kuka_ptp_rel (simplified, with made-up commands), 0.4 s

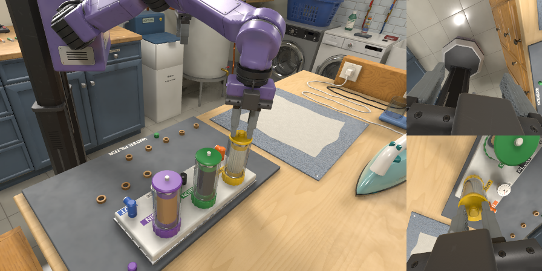R joints 123 20 -61 57 70 -95 73, 466 -655 192, 0 1 -100, -95 31 0, 26. L joints 126 5 77 87 95 101 -136, 417 -75 247, 0 0 -100, 0 -100 0, 94. Torso joints 752. Base. Camera 244 -1114 509, 23 79 -56, 97 -22 8

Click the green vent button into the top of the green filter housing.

R: PTP_REL {A1 1.54, A2 -0.42, A3 -0.37, A4 0.01, A5 -0.41, A6 -1.42, A7 0.69}
L: PTP_REL {A1 0.06, A2 0.12, A3 0.05, A4 0.21, A5 0.00, A6 -0.04, A7 0.12}
